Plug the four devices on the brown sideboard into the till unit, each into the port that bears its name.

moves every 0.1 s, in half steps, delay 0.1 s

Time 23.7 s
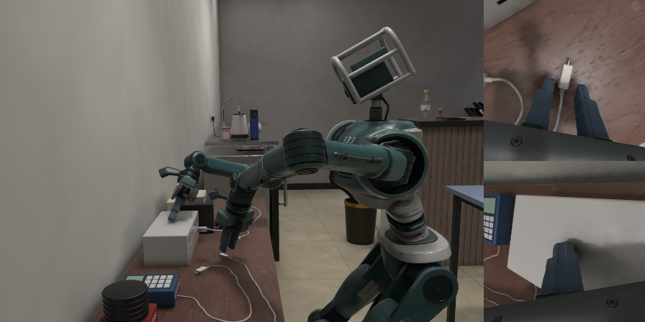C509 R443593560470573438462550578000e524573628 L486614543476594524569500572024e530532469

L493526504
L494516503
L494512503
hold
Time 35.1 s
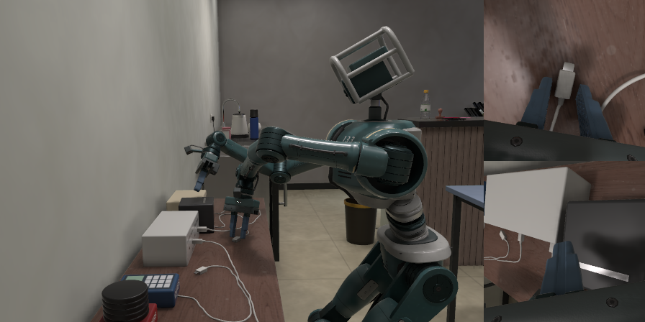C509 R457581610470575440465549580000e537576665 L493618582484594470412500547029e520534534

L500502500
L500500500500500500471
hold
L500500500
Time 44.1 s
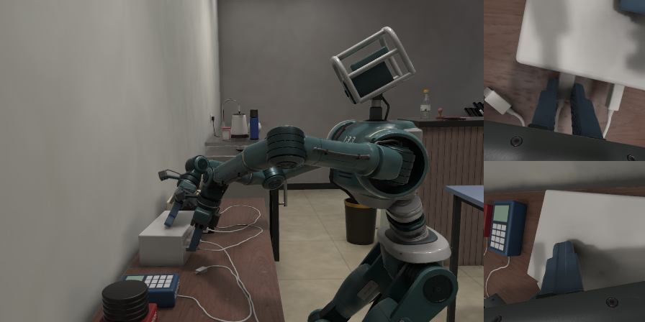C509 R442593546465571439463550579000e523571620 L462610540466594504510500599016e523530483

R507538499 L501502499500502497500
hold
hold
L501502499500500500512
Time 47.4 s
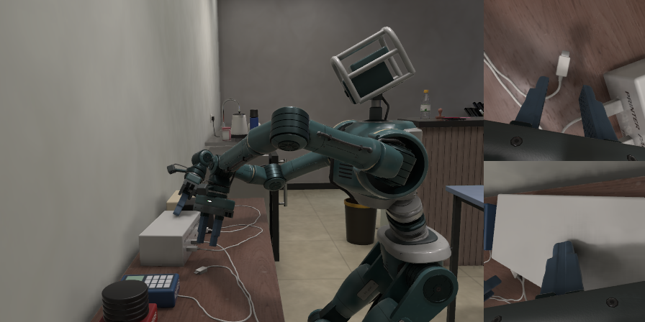C509 R444593576463572441470550581000e527577641 L473602525479594473421500561036e525520485

L494522497
L492538491500498500500
L491552487500496500500e489544491
L489558485e489550488
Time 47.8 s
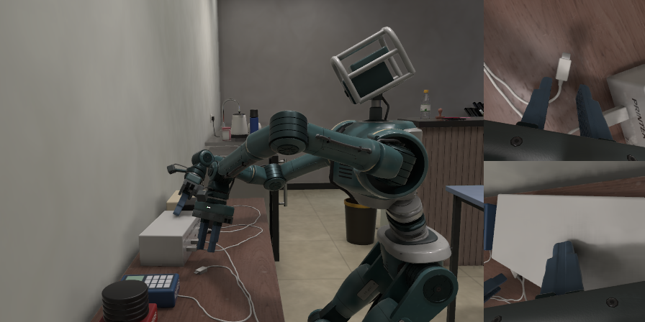C509 R444593576463572441470550581000e527577641 L472609523479594473420500560029e524525484

L489554485
L489538491
L492526494
L493516495
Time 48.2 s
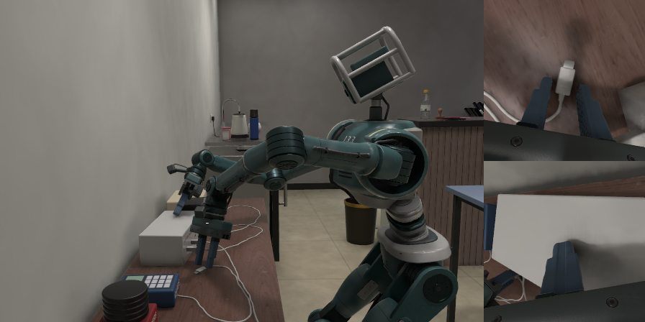C509 R444593576463572441470550581000e527577641 L471617521479594473420500560029e523531484

L494512497
hold
hold
L497504500501500499471
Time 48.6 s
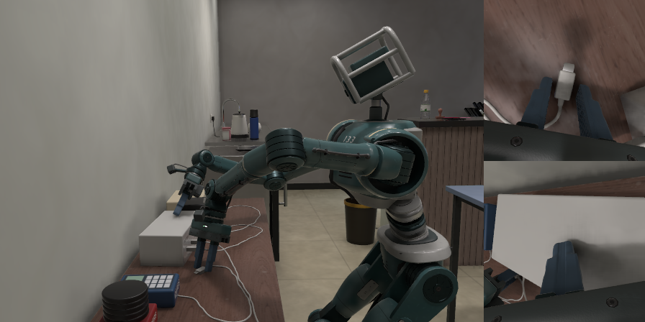C509 R444593576463572441470550581000e527577641 L470618520479594473420500560029e523532484

hold
hold
hold
hold
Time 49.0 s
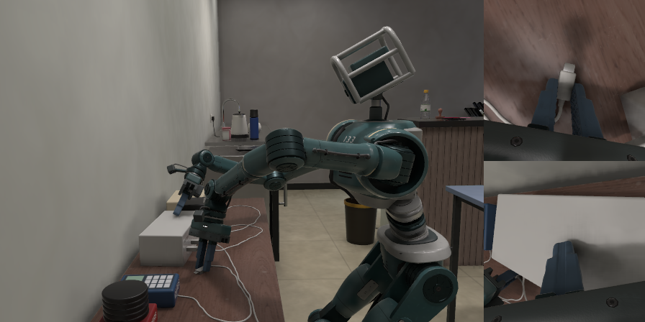C509 R444593576463572441470550581000e527577641 L470618520479594473420499560016e523532483

hold
L503496500
L511488501
L520476501500504500500
L530464503499510499500
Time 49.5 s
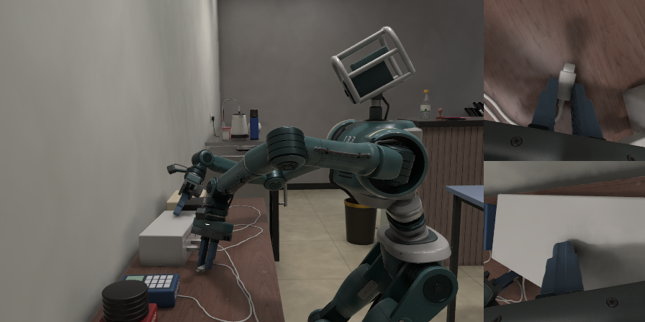C509 R444593576463572441470550581000e527577641 L473615520479594474421499561016e524529482

L538454506499520499500
L543448512499530499500
L540452523500536500500
L534462534501536499500
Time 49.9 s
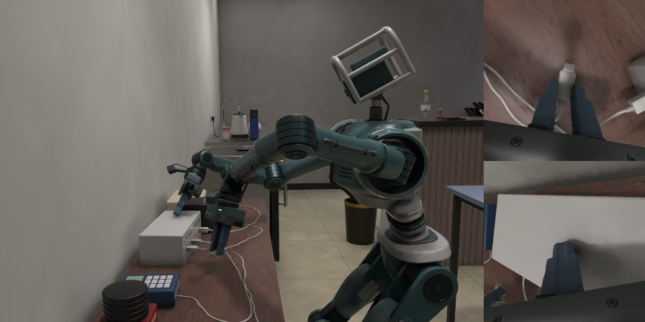C509 R444593576463572441470550581000e527577641 L482604523473594478435499576016e529522476

L525474545500536497500
L517482552499536499500e498482518
L511492557499536499500e493486525
L505500560501536499500
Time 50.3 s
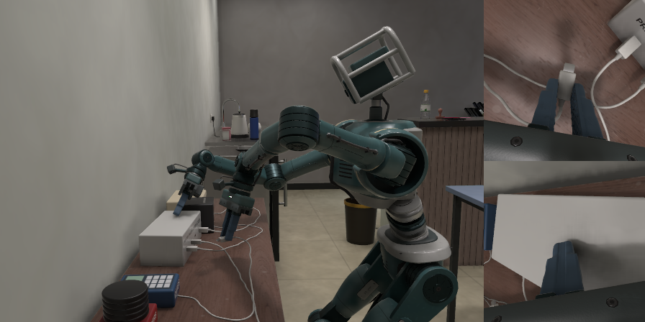C509 R444593576463572441470550581000e527577641 L487599534469594485457500590016e529518478

L500504562501536499500
L497506562500536500500
L491508565500536500500
L484512566501536499500
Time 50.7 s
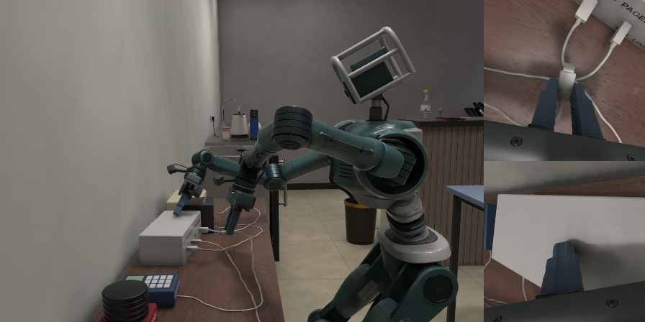C509 R444593576463572441470550581000e527577641 L487600548466594494483500599016e526520485

L475518568501536499500
L467524570500534500500
L457528566500526500500
L452530557500518500500e480528553
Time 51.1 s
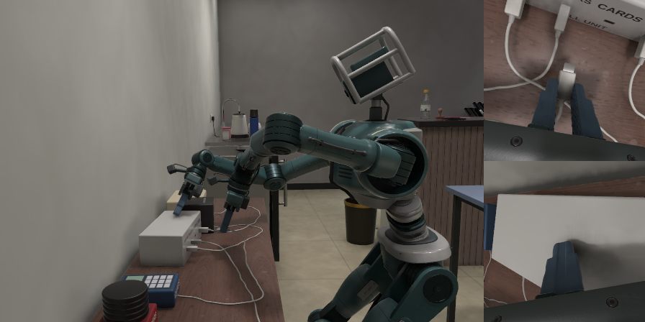C509 R444593576463572441470550581000e527577641 L481604562466594502507500600016e521525495

L460524539e488518540
L473516524
L487510509
L493506501501500499500
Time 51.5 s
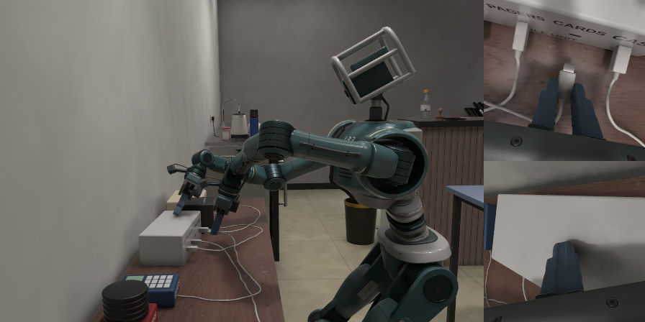C509 R444593576463572441470550581000e527577641 L475608568466594504510500599016e519528502

hold
hold
L483508502
L469512501
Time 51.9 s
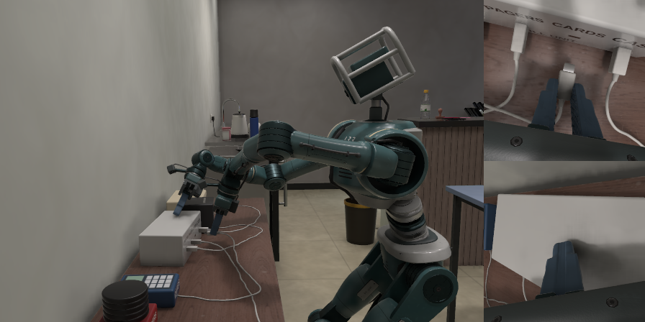C509 R444593576463572441470550581000e527577641 L474608568467594504510499599016e519529502

L467514503
L474510501
L480506502
L483504502
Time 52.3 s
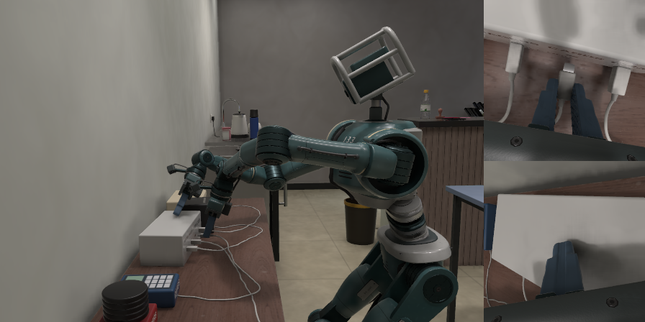C509 R444593576463572441470550581000e527577641 L469610568467594504510499599016e518532504

R500540500 L486502502
R500542500 L487502501
R500550500 L486502499501500501500
R503556500 L483502499
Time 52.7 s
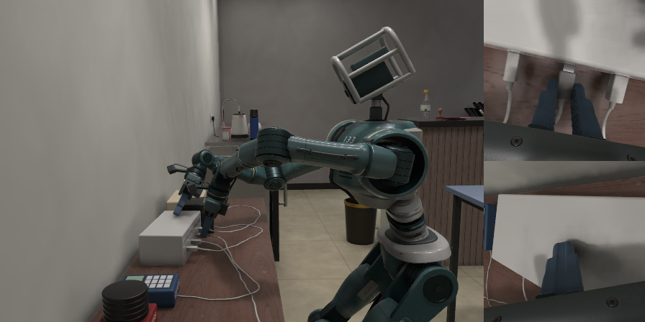C509 R444593576463572441469551581000e527578641 L467610568467594504510499599016e518532504

R506560500 L479502500501498504500
R507562499 L476502500
R511562498 L472502499501500507500
R514562498 L466502498501500510500
